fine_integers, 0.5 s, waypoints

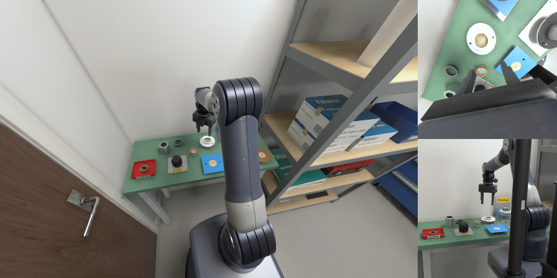R 569 -1 155, 1 1 -100, -67 -74 -1, 59. Base. Camera 18 131 692, 66 -19 -72, -28 -96 0
56889,-63,15488,-29245,11198,-29,5868,0,0,0

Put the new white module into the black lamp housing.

59632,-19899,14293,-28990,11903,-36,5868,-2,-6,-2
